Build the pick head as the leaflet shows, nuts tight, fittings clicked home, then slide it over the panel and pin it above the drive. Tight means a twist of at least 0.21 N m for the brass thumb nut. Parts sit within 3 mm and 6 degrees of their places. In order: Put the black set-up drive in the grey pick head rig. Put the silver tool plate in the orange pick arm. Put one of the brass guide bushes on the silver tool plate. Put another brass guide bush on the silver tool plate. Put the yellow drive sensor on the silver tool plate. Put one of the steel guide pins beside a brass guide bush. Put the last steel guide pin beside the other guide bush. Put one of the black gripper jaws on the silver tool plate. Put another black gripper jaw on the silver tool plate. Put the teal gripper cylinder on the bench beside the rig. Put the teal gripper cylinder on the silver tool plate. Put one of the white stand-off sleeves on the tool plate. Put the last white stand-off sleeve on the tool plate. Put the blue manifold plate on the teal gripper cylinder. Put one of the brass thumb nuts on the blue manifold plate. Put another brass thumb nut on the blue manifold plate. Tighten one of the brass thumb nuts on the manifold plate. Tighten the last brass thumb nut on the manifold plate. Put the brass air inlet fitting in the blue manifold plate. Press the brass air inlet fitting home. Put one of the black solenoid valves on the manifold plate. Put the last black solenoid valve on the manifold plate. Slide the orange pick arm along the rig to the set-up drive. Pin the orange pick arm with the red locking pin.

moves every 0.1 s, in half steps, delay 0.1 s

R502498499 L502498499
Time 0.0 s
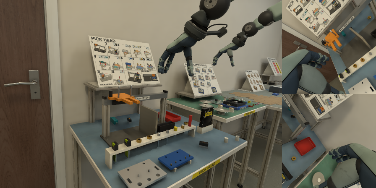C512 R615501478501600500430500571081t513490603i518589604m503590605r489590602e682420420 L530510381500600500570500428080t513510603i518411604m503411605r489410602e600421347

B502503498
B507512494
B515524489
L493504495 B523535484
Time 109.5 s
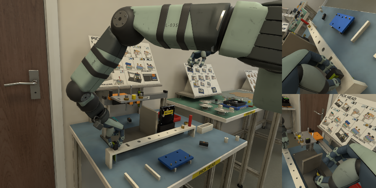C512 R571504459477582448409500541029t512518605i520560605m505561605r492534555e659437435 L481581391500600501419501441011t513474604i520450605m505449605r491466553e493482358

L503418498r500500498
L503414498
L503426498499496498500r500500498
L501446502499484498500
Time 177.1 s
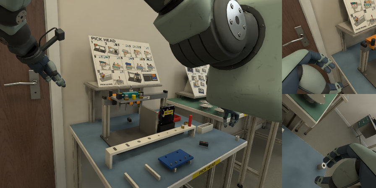C512 R624581454501600500594500534030t512518605i520560605m505560605r492534555e606472457 L437524384547582533558499418030t512482604i520439605m506439605r491466555e471446306

R565540492500532500500
R541530495500524500500e535526505
R523522496502518499500e518522503
Re505512501
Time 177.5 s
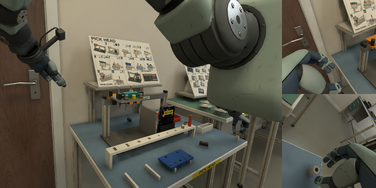C512 R636589453500600500599500514030t512518605i520560605m505560605r492534555e616479459 L437524384547582533558499418030t512482604i520439605m506439605r491466555e470446307

R502504499
hold
hold
hold
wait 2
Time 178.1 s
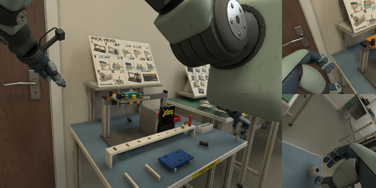C512 R636590453501600501599499511030t512518605i520560605m505560605r492534555e617481459 L437524384547582533558499418030t512482604i520439605m506439605r491466555e470446306

R499500498
hold
hold
hold
R500512504498500501500
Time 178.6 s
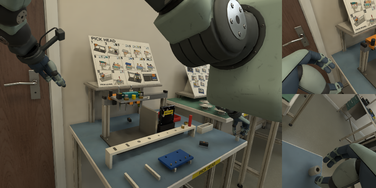C512 R636590452501600501599499511030t512518605i520560605m505560605r492534555e617481459 L437524384547582533558499418030t512482604i520439605m506439605r491466555e470446307

R500526507
R500530504
R501524502
R502514499
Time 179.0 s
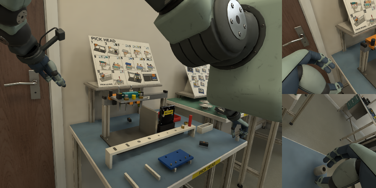C512 R635595453500600500599500511030t512518605i520560605m505560605r492534555e616484460 L437524384547582533558499418030t512482604i520439605m506439605r491466555e470446307

R502504499
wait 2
Rt501503500i500499500m500498500
Rt501507500i500496500m500495500
Rt500510500i500492500m500492500
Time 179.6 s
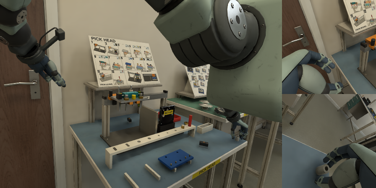C512 R635596453500600500599500512028t512519605i520560605m505559605r492534555e615486460 L437524384547582533558499418030t512482604i520439605m506439605r491466555e470446307

Rt500506500i500490500m500495500
Rt500505500i500496500m500495500
Rt500504500i500495500m500495500
Rt500504499i500499500m500499500
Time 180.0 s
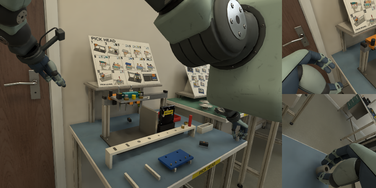C512 R635596453500600500599500511014t513526605i520552605m505553605r492534555e615486460 L437524384547582533558499418030t512482604i520439605m506439605r491466555e470446307

Rt501508497i499497499m500498498r500500499
R502498499t501511496i499496498m500496497r500500497
R497486499500492500500t501508497i499496498m500496498
R489470502500480500500i499495499m500495499
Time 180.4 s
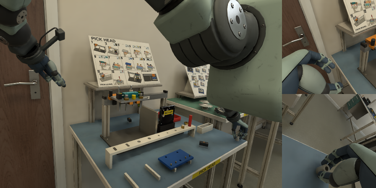C512 R635596453500600500599500511010t513529604i520552605m505552605r492534554e615486460 L437524384547582533558499418030t512482604i520439605m506439605r491466555e470446307

R471454505500464500500t500507498i499495499r500500498
R449448509500452500500r500500498
R428446512500444500500
R415450513498442501500t500508498m500496498r500500498
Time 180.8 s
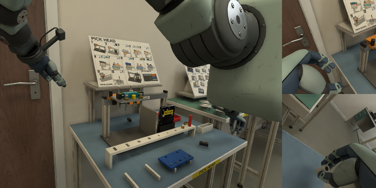C512 R630588455501600500594500534010t513528604i520551605m505551605r492534551e610479459 L437524384547582533558499418030t512482604i520439605m506439605r491466555e470446307

R407452511498442501500
R403454508501442502500e441460479
R403456504501442502500r500501498
R401456500500442500500
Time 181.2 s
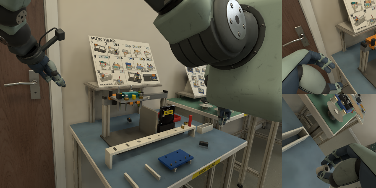C512 R608576457501600500568500573010t513528604i520551605m505551605r492534549e594468454 L437524384547582533558499418030t512482604i520439605m506439605r491466555e470446307

R400456498498442501500
R400456496499442503500
R399456494499442503500r499501499
R400456491501442502500
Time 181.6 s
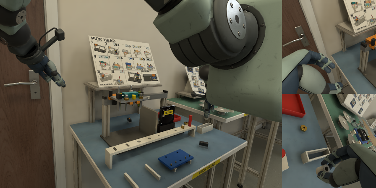C512 R586567456501600500532500595010t513528604i520551605m505551605r492535547e587458447 L437525384547582533558499418030t512482604i520439605m506439605r491466555e470446307

R401454488501442502500e503458477
R401454486500442500500
R403454485498442501500
R403454485499440503500
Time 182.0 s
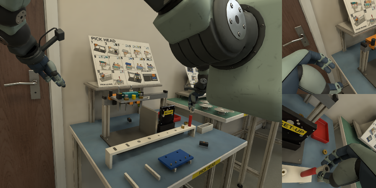C512 R568559454501600500495500600010t513528604i520551605m505551605r491536547e587451443 L437525383547582533558499418030t512482604i520439605m506439605r491466555e471446307

R404452482499442503500
R404452482501442502500
R405452479500440500500
R405452479498440501500
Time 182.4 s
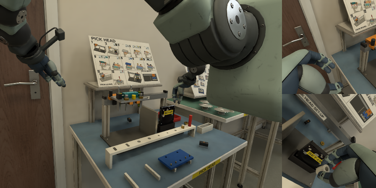C512 R545548450501600500450501587010t513528604i520551605m505551605r491536547e593444440 L437524384547582533558499418030t512482604i520439605m506439605r491466555e471446307

R406452478498440501500t500510497
R408454477501442502500t500511497i499495498m500495498e508504507
R407454476501440502500t500509497
R409456475498440501500t501508498i499496499m500496499
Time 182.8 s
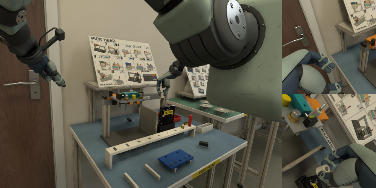C512 R527540446501600500422501562010t512529604i520551605m505551605r491536547e596443441 L437524384547582533558499418030t512482604i520439605m506439605r491466555e471446307

R409456475500440500500m500496498
R410458476501442502500t501510497i499495499m500495498
R412460477499442503500t501508497i499495498
R413464479498442501500m500496498
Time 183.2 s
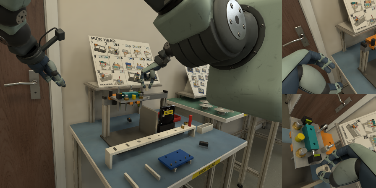C512 R505530440501600500402501519010t512528604i520551605m505551605r491536547e589445440 L437524384547582533558499418030t512482604i520439605m506439605r491466555e471446306

R415468482500442500500i500496498
R418474483501442502500t500510497
R426482485501442502500t501511497i499495498m500495498
R435492487500444500500t501512497
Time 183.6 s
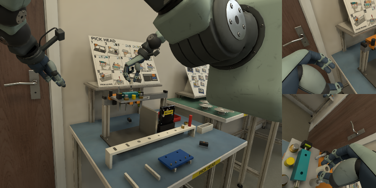C512 R489524436502600500402501482010t512528604i520550605m505551605r491536547e579449437 L437524384547582533558499418030t512482604i520439605m506439605r491466555e471446306

R451502492498450501500m500494498
R469508495499460503500
R487510498501472502500i499494498
R497510499500482500500
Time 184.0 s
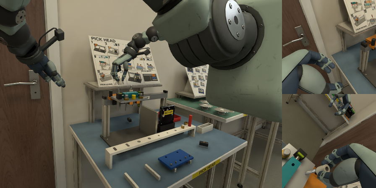C512 R477524434501600500416501446010t512529604i520551605m505551605r491536547e565461433 L436525384547582533558499418030t512482604i520439605m506439605r491466555e471446306

R502506499500490500500t501509497i499495499m500495498
Rt500507498i499496499m500496498
hold
R504500500
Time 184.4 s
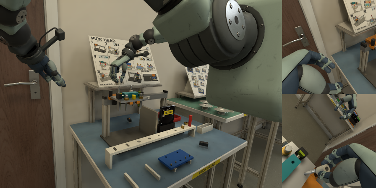C512 R476525434501600500420501440010t512529604i520551605m505551605r491536547e564463432 L437524384547582533558499418030t512482604i520439605m506439605r491466555e471446306

hold
hold
R506498499
hold
R506498499
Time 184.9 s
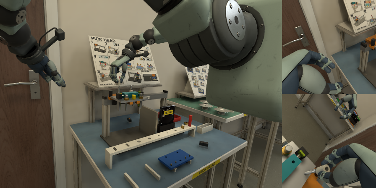C512 R476526434501600500420501441010t512528605i520551605m505551605r491536547e564462433 L437524384547582533558499418030t512482604i520439605m506439605r491466555e471446306

hold
R504498500
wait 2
R505500497
R506502494
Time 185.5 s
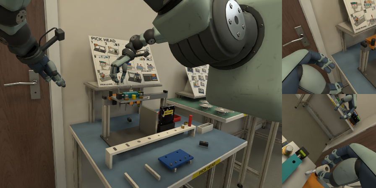C512 R477526434501600500420501441010t512528605i520551605m505551605r491536547e564462433 L437524384547582533558499418030t512482604i520439605m506439605r491466555e471446306

R504502495498500501500
R503502498
R504504500
hold
